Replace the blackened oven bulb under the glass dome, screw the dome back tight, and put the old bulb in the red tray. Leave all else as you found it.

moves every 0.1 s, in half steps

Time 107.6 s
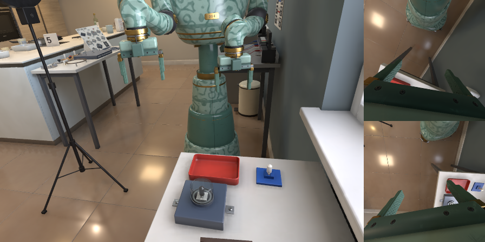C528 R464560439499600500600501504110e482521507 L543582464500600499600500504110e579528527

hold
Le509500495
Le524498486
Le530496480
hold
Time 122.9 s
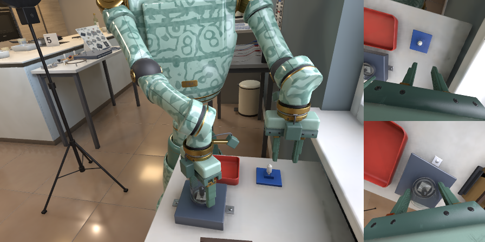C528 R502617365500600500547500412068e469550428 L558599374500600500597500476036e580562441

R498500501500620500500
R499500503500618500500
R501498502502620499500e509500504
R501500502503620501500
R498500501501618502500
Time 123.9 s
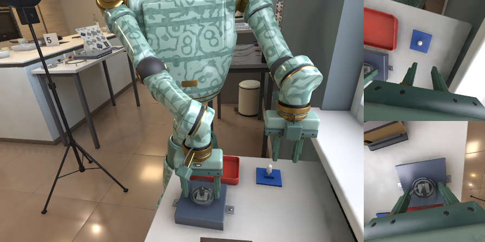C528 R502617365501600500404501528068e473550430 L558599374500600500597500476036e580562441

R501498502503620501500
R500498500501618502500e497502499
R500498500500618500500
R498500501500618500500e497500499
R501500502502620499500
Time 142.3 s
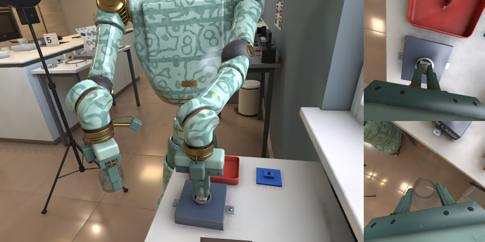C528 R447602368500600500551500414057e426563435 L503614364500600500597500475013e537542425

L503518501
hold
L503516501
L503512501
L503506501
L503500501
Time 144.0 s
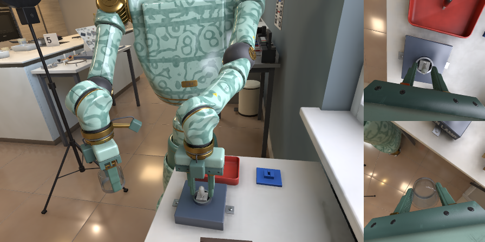C528 R447603367500600500551500414057e426563435 L503612364500600500597500475036e539545426

R524498499500498500500 L517450503
R551498499500496500500 L539452507502500499500
R577498497500494500500 L568468510
R595498497500492500500 L590488514
R604498497500492500500 L600498516e573542524
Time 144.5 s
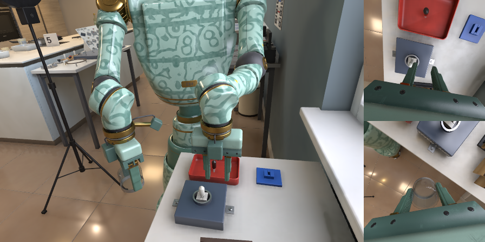C528 R462603367500600500555500417057e435562432 L516602366500600500597500475036e550554430

R606498496500492500500 L603498517
R604498497497492499500 L602498515
R605496498497492499500 L602498515
R604496497499492498500 L600498516
R601500496500492500500 L596498516
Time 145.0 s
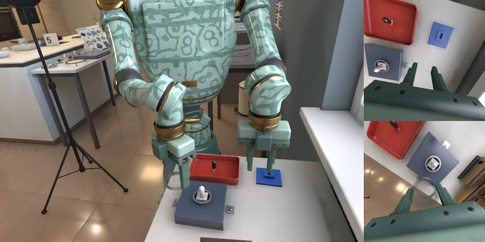C528 R490603366500600500561500421057e456556428 L544601370500600499597500475036e568561437

R577520497500494500500 L579500514
R547542499497496499500 L556500509
R521550501 L530498505
R505544502
R498526501
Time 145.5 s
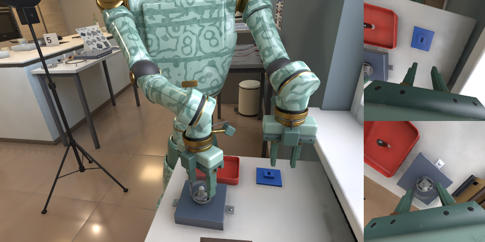C528 R502611365500600500564500423057e468551429 L556601372500600500597500475036e576563440

R497510499
hold
R498500501
hold
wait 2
R501504502
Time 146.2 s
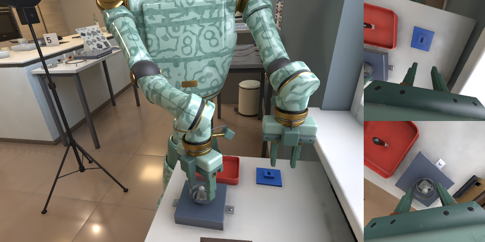C528 R502614365500600500564500423057e468552429 L556601372501600500597499475036e576563440

R503510501
R503510501
R501506502
R501506502
R499508503500508500500
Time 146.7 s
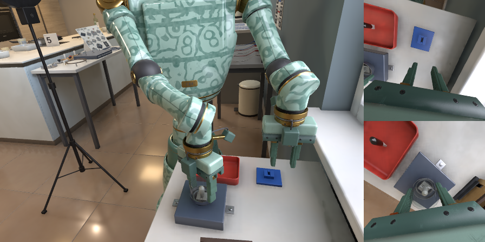C528 R502615365500600500564499423057e469551429 L556601372501600500597499475036e576563440

R499508503503550501500
R498504501502594499500
R498504501500616500500e507500505
R496504502502622499500
R497504504502622499500
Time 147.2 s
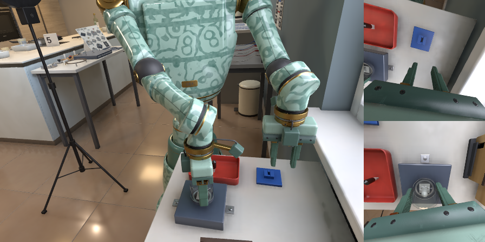C528 R503616365500600500501500400057e471550429 L556601372500600500597500475036e576563440

R497504504502622499500
R497504504502620499500e501500502
R498504505502620499500
R496504506504620498500e496502500
R498504505504620498500
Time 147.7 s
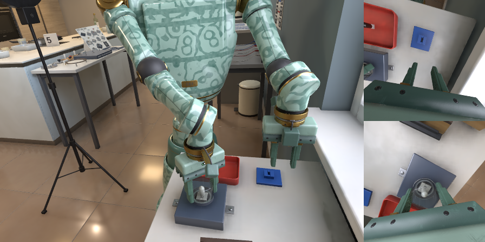C528 R502616364499600499410499456057e473550430 L556601372500600500597500475036e576562440

R498504505504620498500e496502500
R499504507503622496500
R499504507503622496500e495504503
R501504506503622496500
R501504506503622496500e496502500
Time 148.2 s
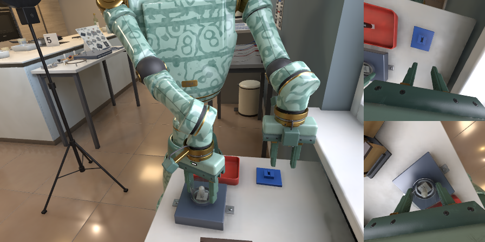C528 R502616364499600499428500570057e473549430 L556601372501600500597499475036e576562440

R501504506503620496500
R502504504501620497500e496508502
R502504504501622497500
R502504504501620497500e496502502
R502504504501622497500
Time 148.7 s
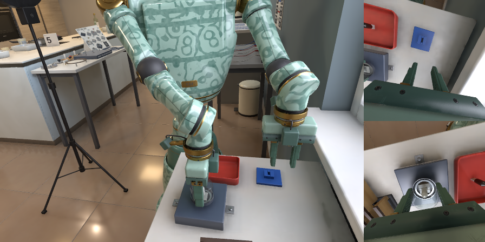C528 R502617365499600500531500595057e473550430 L556601372501600500597499475036e576563440

R501504502501620497500e498502501
R501504502501612497500
R501504502501572497500
hold
hold
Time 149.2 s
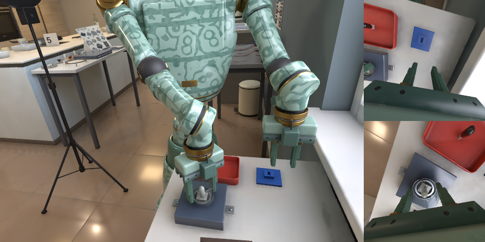C528 R502617365499600500588501547057e473550430 L556601372501600500597500475036e576562440

hold
R500500500500500500500
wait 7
R500502500501452497510
R500502500501402497500
R500502500499382498500
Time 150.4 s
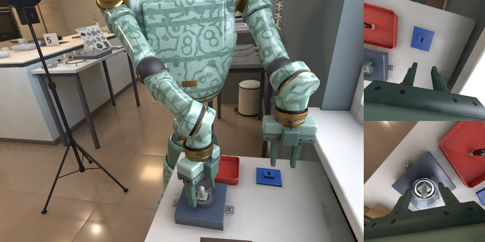C528 R502617365500600500566500575067e473550430 L556601372501600500597500475036e576562440

R498500501498380501500e484504495
R499500503498380501500
R498500501500380500500
R500498500499382498500
R500498500499382498500e483502493
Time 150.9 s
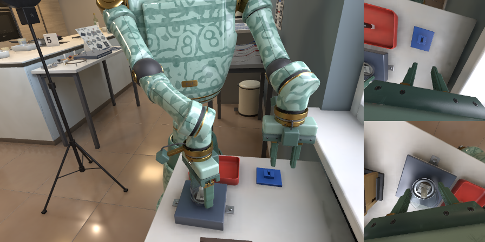C528 R502617365500600500452500588067e470550429 L556601372500600500597500475036e576562440

R500498500497380499500
R500498500497380499500
R500500500500382500500
R500498500500382500500e502496499
R498498501497382499500
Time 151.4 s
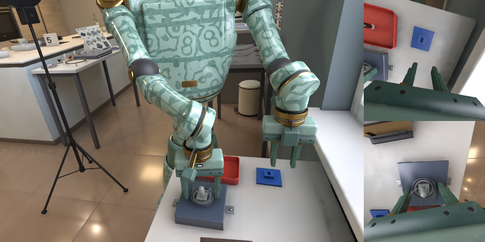C528 R502617365500600500400500495067e467550427 L556601372501600500597500475036e576563440

R499500503497382499500
R499500503498380501500e502498499
R500498500500380500500
R501498502500380500500e505498502
R500498500499382498500
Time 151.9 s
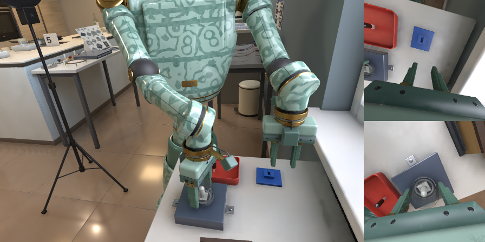C528 R502617365500600500460500408067e467550427 L556601372501600500597500475036e576562440

R500500500499380498500e501502502
R497498499498380501500
R501500502498380501500e501500502
R500498500497390499500
R499500503500430500500e504500503
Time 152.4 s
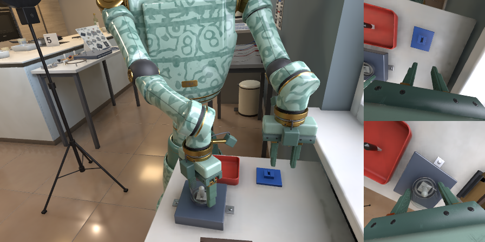C528 R502617365500600500560500420067e467550427 L556601372500600500597500475036e576562440

R498500501500474500500
hold
R500498500
R500498500500502500484
hold
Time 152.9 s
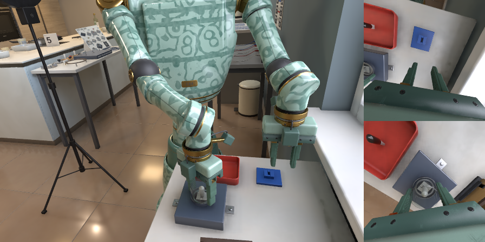C528 R502617365500600500564500423060e467550427 L556601372501600500597500475036e576562440

hold
hold
R499498503500508500500
R499498503500548500492
R499500503502590499500
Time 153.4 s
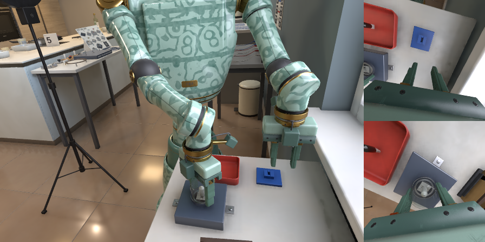C528 R502617365500600500552500414057e468550428 L556601372500600500597500475036e576562440

R499500503503610501500
R499500503503614501500
R499500503503616501500
R498500501502614499500
R498500501504614498500
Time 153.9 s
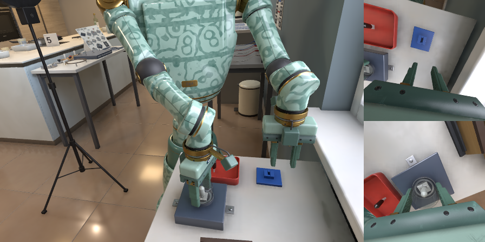C528 R502617365500600499451499413057e472551430 L556601372501600500597500475036e576562440

R498500501504614498500e504494498
R498500501504614498500e495496494
R497500499504614498500
R497500499504616498500e497498495
R497500499503614496500
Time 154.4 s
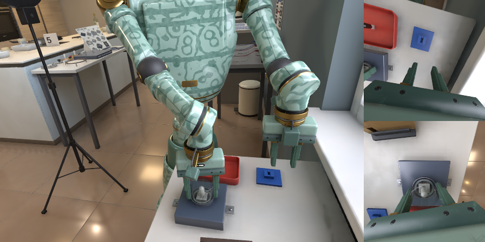C528 R502617365499600499401499512057e473550430 L557601372500600500597500475036e576562440

R497500499503614496500e494500496
R496500497501614497500
R495500498501614497500e495498498
R495500498501614497500
R495500498502614499500e495502498
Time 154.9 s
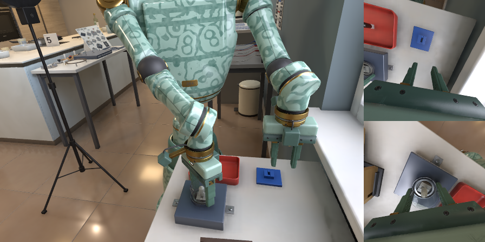C528 R503618365500600500452500588057e473549430 L557601372500600500597500475036e576562440

R494500501502616499500
R494500501502616499500e493504499
R494500501502610499500
R494500501502594499500
R495500503502576499500e495502498
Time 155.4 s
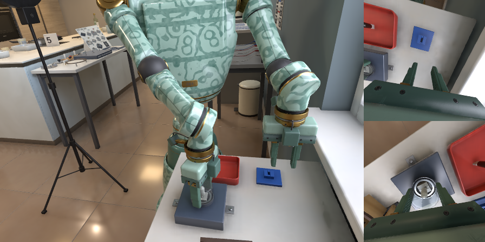C528 R503618365500600499555501584057e474549430 L557601372500600500597500475036e576562440

R493500504502568499500
R493498504502566499500
R493498504502568499500e496502500
R496498502502566499500e491502496
R496498502502544499500
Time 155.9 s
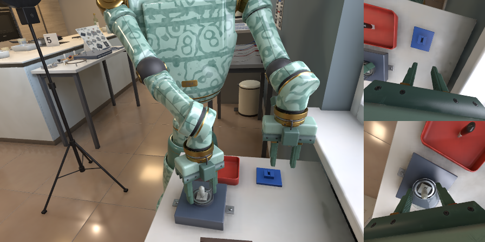C528 R502618365499600499591501542057e473550430 L556601372501600500597499475036e576562440

R497498499502518499504
hold
hold
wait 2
R500500500500500500500
hold
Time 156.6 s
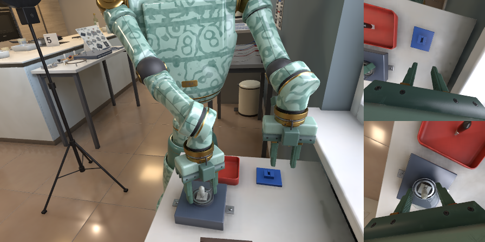C528 R502618365499600500592501539057e473550430 L556601372500600500597500475036e576562440

hold
hold
R498500501500500500528
hold
hold
R501498502
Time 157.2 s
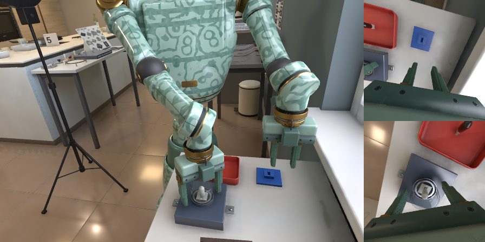C528 R502618365499600500592501539085e473550430 L556601372501600500597500475036e576563440

R500490500500502500500
R500470500501504497500
R498448501
R496432502
R498424501e487500493
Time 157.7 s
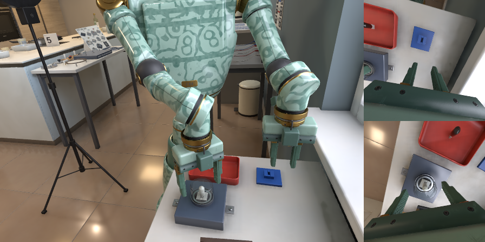C528 R502608365501600500593500538085e472552431 L556601372500600500597500475036e576563440

R500420500e475494481
R500426500e475490477
R498440501
R499458503
R500478500
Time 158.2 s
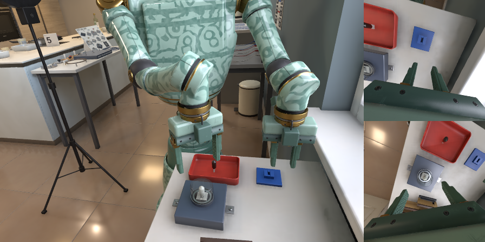C528 R502591365500600500593500538085e467550427 L556601372500600500597500475036e576563440

hold
hold
hold
hold
hold
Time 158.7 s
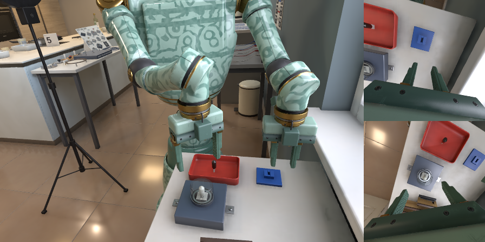C528 R502590365500600500593500538085e467549426 L556601372501600500597500475036e576563440

hold
hold
hold
hold
hold
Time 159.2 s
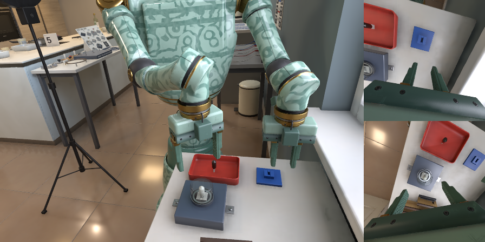C528 R502590365500600500593500538085e467549426 L556601372501600500597500475036e576563440

done
